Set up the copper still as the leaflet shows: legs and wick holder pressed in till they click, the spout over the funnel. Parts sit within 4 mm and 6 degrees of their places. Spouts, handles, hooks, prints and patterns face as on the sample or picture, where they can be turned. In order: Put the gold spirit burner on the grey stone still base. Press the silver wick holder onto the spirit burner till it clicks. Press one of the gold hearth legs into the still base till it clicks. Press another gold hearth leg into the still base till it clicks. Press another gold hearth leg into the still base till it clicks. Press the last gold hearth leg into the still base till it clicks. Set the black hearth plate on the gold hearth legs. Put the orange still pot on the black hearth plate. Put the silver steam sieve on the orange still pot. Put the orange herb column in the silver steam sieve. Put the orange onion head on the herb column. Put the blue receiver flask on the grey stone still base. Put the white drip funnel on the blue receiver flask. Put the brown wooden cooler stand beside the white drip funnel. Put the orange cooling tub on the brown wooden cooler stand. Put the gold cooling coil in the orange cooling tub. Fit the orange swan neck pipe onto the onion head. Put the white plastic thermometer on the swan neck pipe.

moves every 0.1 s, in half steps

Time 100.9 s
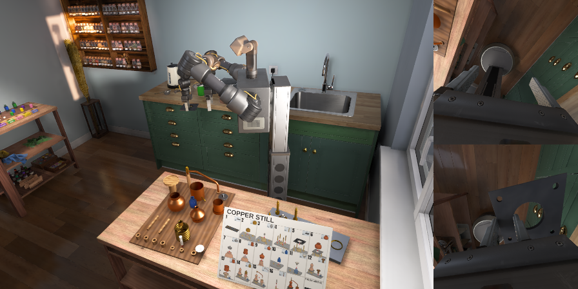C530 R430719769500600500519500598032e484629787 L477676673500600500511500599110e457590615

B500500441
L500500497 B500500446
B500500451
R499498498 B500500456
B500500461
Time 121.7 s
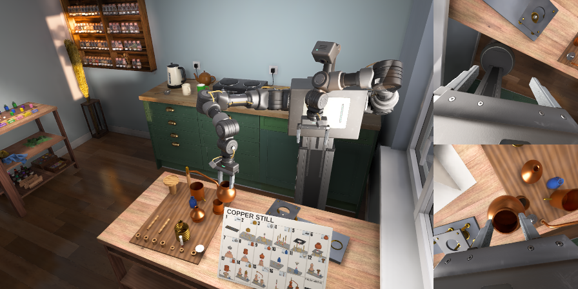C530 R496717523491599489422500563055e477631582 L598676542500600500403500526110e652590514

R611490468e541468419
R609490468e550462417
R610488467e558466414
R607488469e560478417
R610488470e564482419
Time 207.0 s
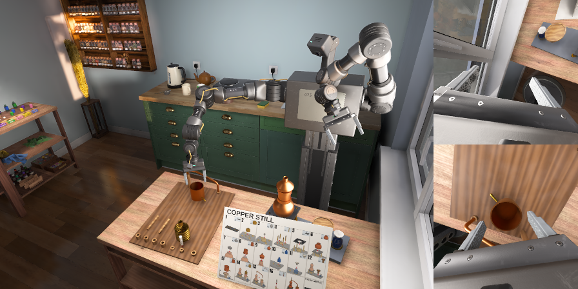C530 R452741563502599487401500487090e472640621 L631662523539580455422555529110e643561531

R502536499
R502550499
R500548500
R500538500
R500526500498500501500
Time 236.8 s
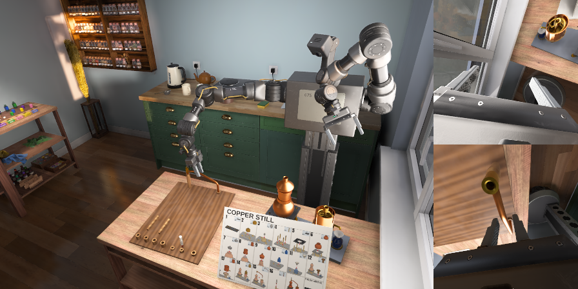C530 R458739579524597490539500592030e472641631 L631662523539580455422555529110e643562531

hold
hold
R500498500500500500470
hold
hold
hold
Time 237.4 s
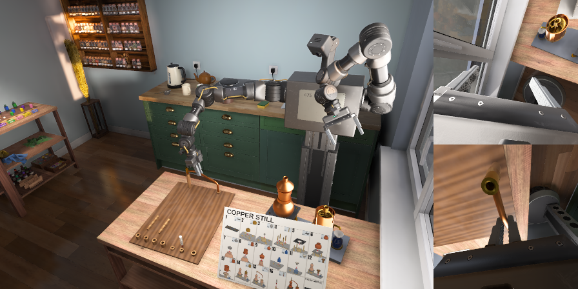C530 R458739579524597490539500592011e472641631 L631662523539580455422555529110e643562531

hold
hold
R501486502
R503472500
R510452497
R525442493
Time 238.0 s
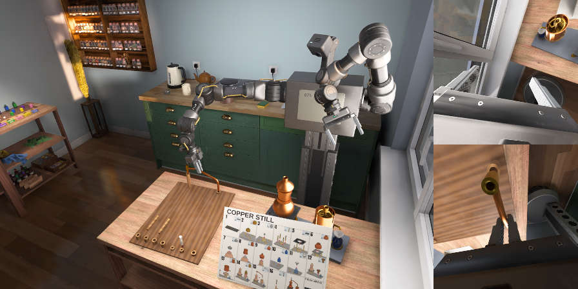C530 R459733579524597490539500592011e472639633 L631662523539580455422555529110e643562531

R552440489500502500500
R577444482
R594452479500504500500
R602458476499504498500
R607460472500504497500e498486501
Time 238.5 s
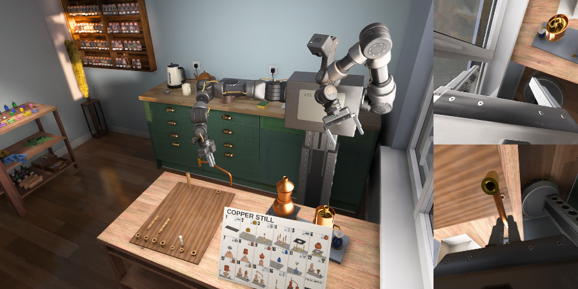C530 R480721574523597489542501591011e473636639 L631662523539580455422555529110e643562531

R604460469500504497500e500484483
R605460466500504497500e498480471
R603460464499504498500
R603460460499504498500
R601460458502504499500
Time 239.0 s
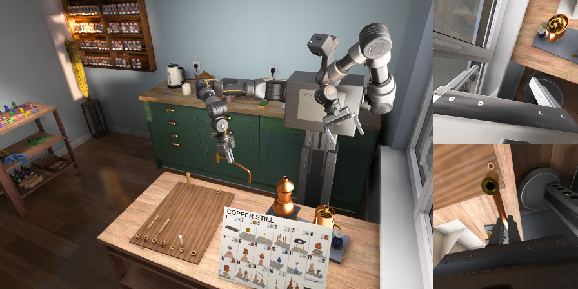C530 R505711565522597488546501589011e472632632 L631662523539580455422555529110e643561531

R599458452502504499500
R597458449499504498500e510462414
R595458446499504498500
R591458444502504499500
R590458437502504499500
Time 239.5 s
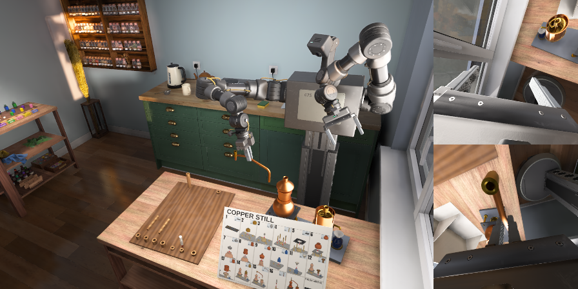C530 R529701551522597488549500587011e475623609 L631662523539580455422555529110e643562531

R585460433499504498500
R583458430499504498500
R579458428499504498500e550460404
R575458423500504500500e557456407
R572458420500504500500e560460414
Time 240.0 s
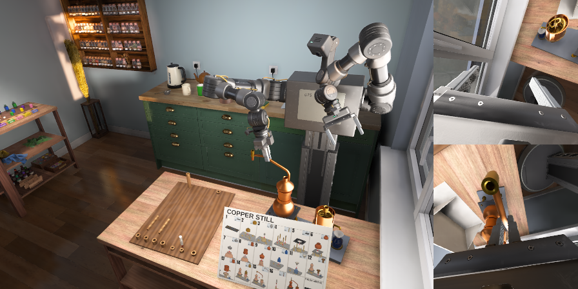C530 R548691533522597487552500585011e486613584 L631662523539580455422555529110e643561531

R570458417500504500500e563470417
R566460415499504498500e566472425
R563462415499504498500e568472431
R561460411497504500500
R558460411498506501500
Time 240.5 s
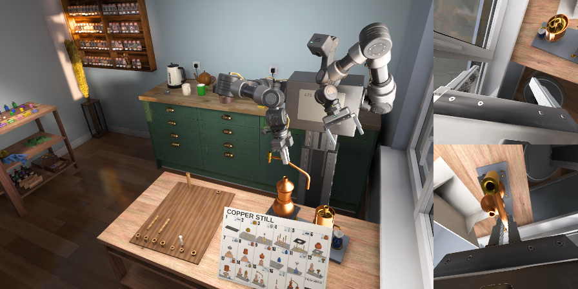C530 R564681511521597486555500583011e503606564 L631662523539580455422555529110e643561531

R558464411
R553480417499504498500
R546502428499504498500
R532526446
R519542463
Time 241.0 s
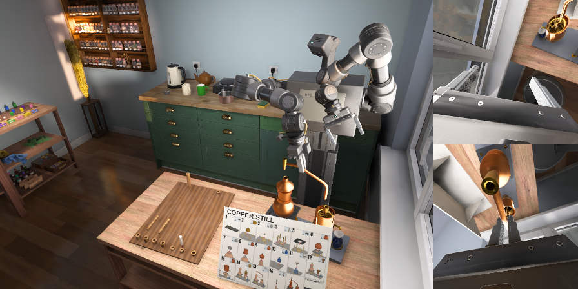C530 R576680493521597486558499582011e521605551 L631662522539580455422555529110e643561531

R508540481
R502526493
R501512502
R500504503
hold
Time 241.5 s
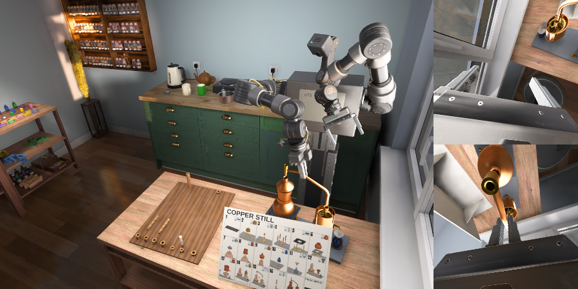C530 R576686491521597485558500582011e522609548 L631662523539580455422555529110e643561531

hold
hold
R501506502e503496500
R501512502
R501516502
R501516502
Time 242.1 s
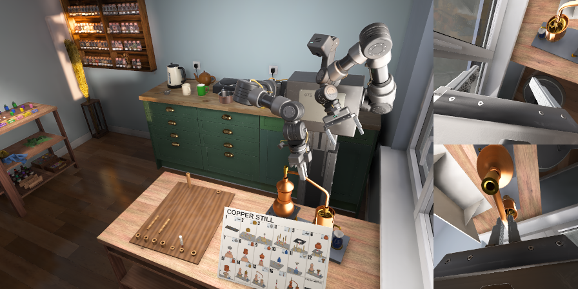C530 R576688491521597485558500582011e522610548 L631662523539580455422555529110e643562531

R500518500500502500500
R500518500
R500518500
R501514502
R501508502
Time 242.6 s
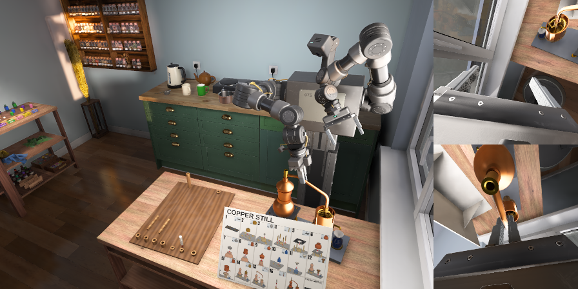C530 R577692491522596484559500581011e522613547 L631662522539580455422555529110e643562531

hold
hold
hold
R500504500501500502510
hold
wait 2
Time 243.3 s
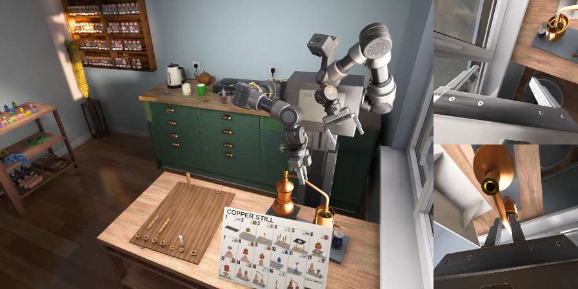C530 R577693491521596485559500581021e522613547 L631662523539580455422555529110e643562531

R500500500
hold
hold
R500486500
R498470501
R492452499501496502500
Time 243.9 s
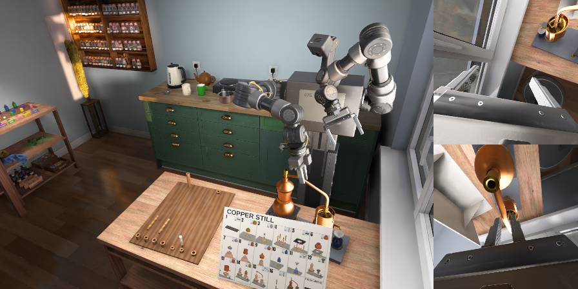C530 R576690491521597485559500581021e522612547 L631662522539580455422555529110e643562531

R480444500502492503504
R453440498505484506500
R428448497507478512500
R408466494509472516500
R401486495509470518500e520464507
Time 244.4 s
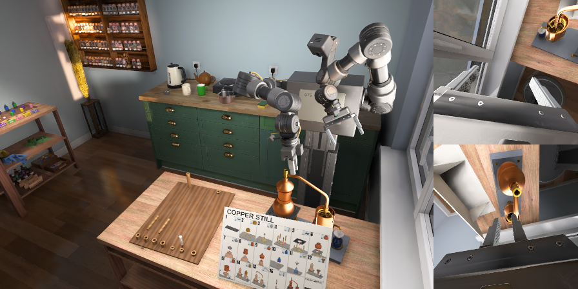C530 R563678491515598492545500589025e524601551 L631662523539580455422555529110e643562531

R397504493507468520500
R394514492506466521500
R394522492506466521500
R393522491504468522500
R393522491504468522500
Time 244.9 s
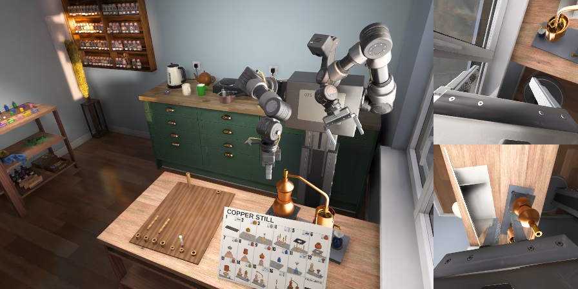C530 R536681489500600500519500598025e527599550 L631662523539580455422555529110e643562531

R392522489502466523500
R394522490500466523500
R393522491500466523500
R392522489498468521500e476526501
R393522488497468522500e465534504
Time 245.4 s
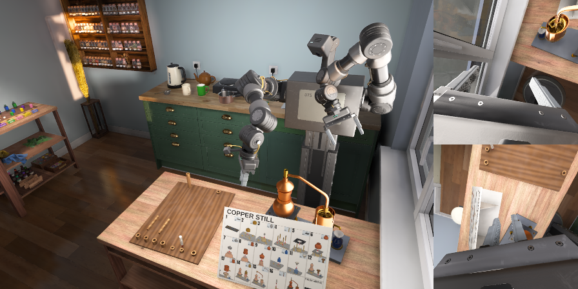C530 R509686487481598498489500599025e526603549 L631662523539580455422555529110e643562531

R395522487494466522500e453538508
R395522487494466522500e450540513
R394520485493468520500e446542518
R394520485492468519500e442542523
R395520484490466520500e439544529
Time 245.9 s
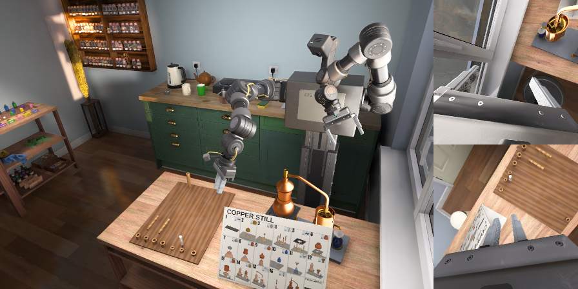C530 R482691483466593486462500592025e514613552 L631662523539580455422555529110e643561531

R395520484490466520500e442538536
R398520484487466520500e442536536
R398518484486468518500e445536539
R398518484485468516500
R401518482484466515500
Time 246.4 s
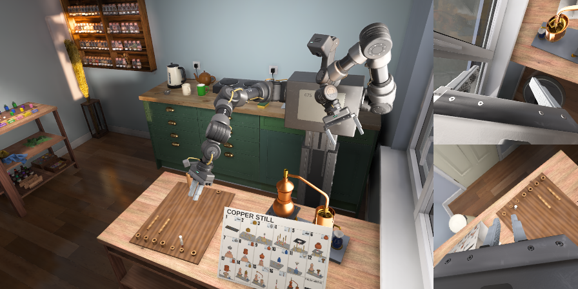C530 R456697480459585467437500578025e500623561 L631662523539580455422555529110e643562531

R410516483485470514500e461546532
R425514487487474512500
R444510489489480508500
R464506492492486506500
R485502494
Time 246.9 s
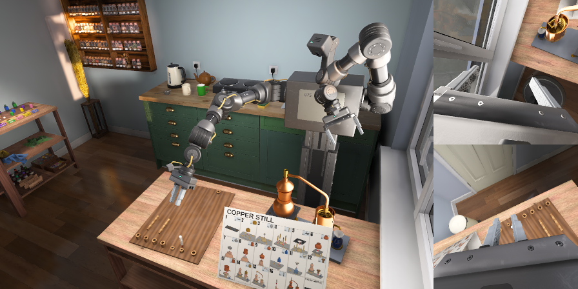C530 R438700477460577451422500563025e494632566 L631662523539580455422555529110e643561531

hold
R502498499
hold
R500500500
R500504500 L500502500
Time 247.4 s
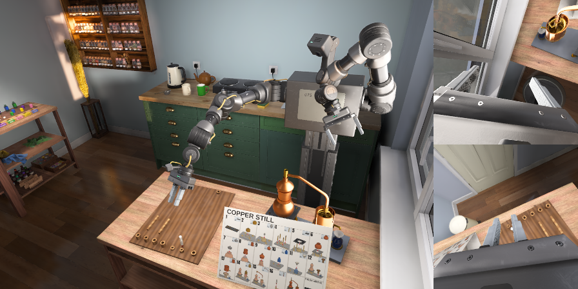C530 R437700477460577450422500563025e494632566 L631662523539580455422555529110e643561531

R500512500e500512500 L500512500e500512500
R502526499e500526500 L500526500e501528502
R502540499e500540500 L500542500e501542502
R502552499e500550500 L500552500e496550498
R500558500e500554500 L500558500e491552494
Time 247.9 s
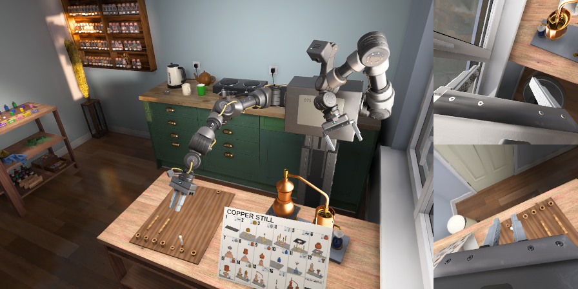C530 R438709477460577450422500563025e494640566 L631672523539580455422555529110e642569531

R498554501e500550500 L500552500e495550496
R500544500e500544500 L500544500e502544499
R502540499e500542500 L501542502e503542500
R501540502e500544500 L503542500e503542500
R500540500e500544500 L502542499e503542500
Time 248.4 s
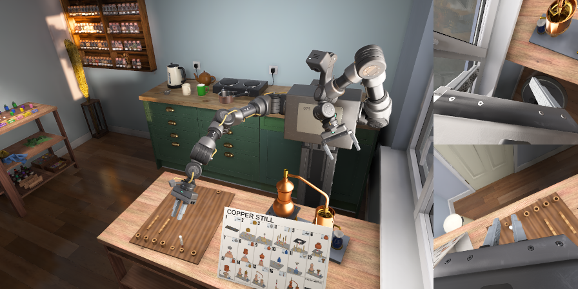C530 R438721477460577450422500563025e494652565 L631683523539580455422555529110e642581530

R500544500e500544500 L500542500e502544499
R500546500e500544500 L500544500e500546500
R500544500e500544500 L500544500e500544500
R500540500e500542500 L500542500e501542502
R501538502e498542501 L501538502e504540502
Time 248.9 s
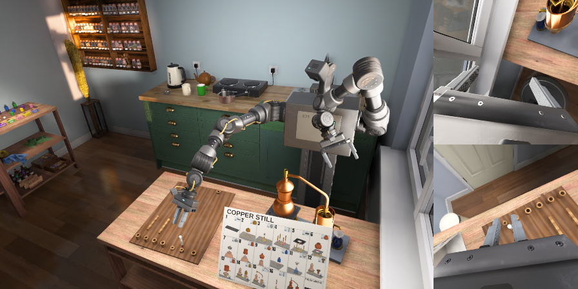C530 R438732477460577450422500563025e494663565 L631694522539580455422555529110e642592530

R500528500e500532503 L501528502e510534507
R500514500e500520500 L500514500
Re500508500
hold
hold
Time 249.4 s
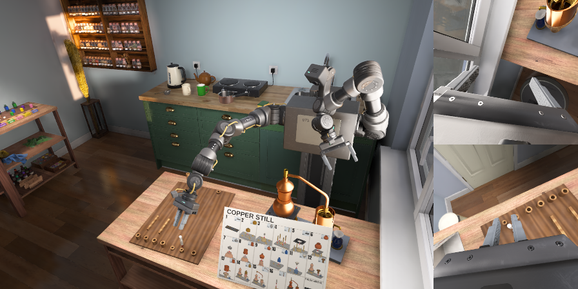C530 R438735477460576450422500563025e494667566 L631697523539580455421555529110e643596531

hold
R500512500
R500522500
R500530500
R500530500500498500500
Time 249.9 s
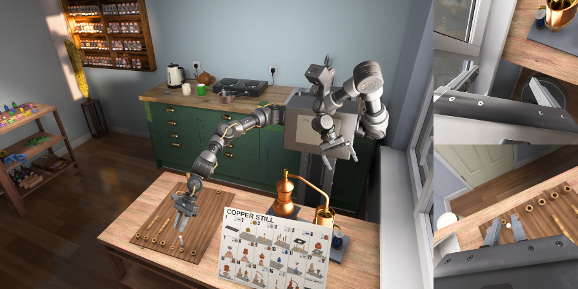C530 R437739477460577450422500563025e494670565 L631697523539580455422555529110e643596531

R500526500
R500518500
hold
hold
hold
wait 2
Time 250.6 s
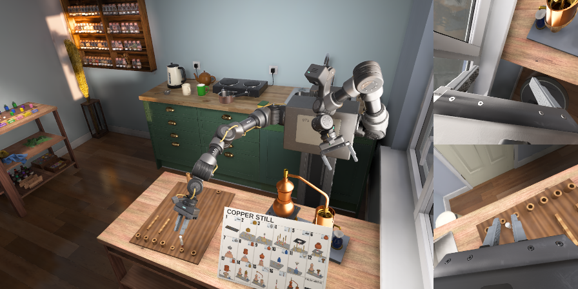C530 R437742477460577450422500562025e495673565 L631697523539580455422555529110e643596531

R503518500
R503536500
R503552500
R500554500
R500546500
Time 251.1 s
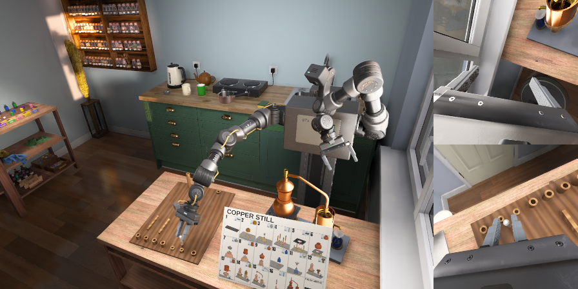C530 R438753477460577450422500562025e496679563 L631697522539580455422555529110e643596531

R500532500
hold
hold
R500498500
R500500500500502500497
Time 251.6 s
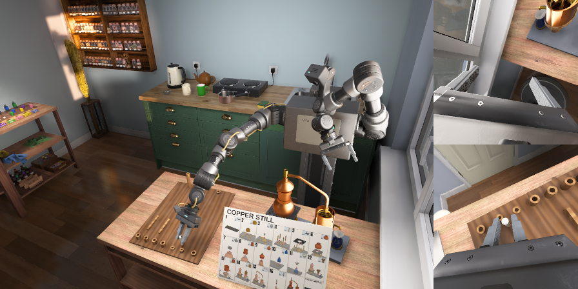C530 R438755477460577450422500562025e497682563 L631697523539580455422555529110e643596531

hold
hold
R501500502500500500497
hold
R500498500500500500497
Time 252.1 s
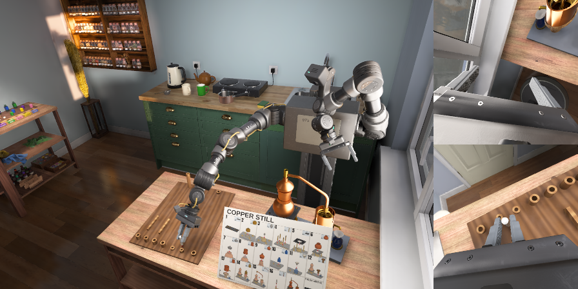C530 R438755477460577450422500563016e497682563 L631697523539580455422555529110e643596531

R500498500
R500500500500500500497
hold
R500500500500500500497
hold
R500500500500500500497
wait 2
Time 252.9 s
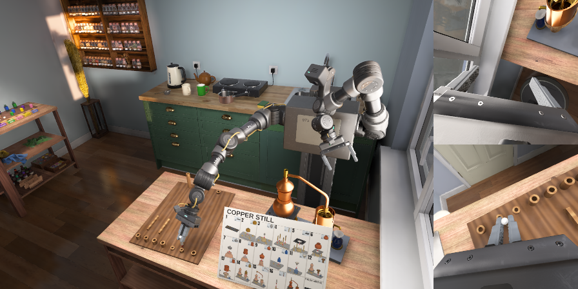C530 R438755477460577450422500563012e497682562 L631697523539580455422555529110e643596531

R502486499
R503470500
R511450502
R525442506
R547432512 L501500502
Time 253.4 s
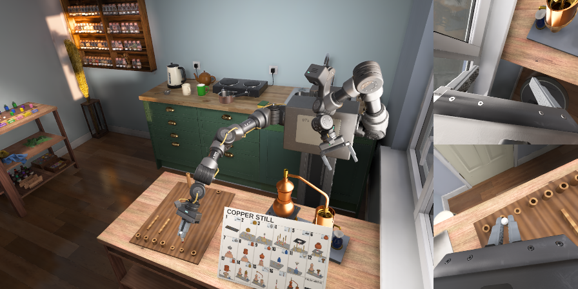C530 R440747477460577450422500563012e494675566 L631697522539580455422555529110e643596531

R570428517
R584428519
R592428518
R590430520
R590430520
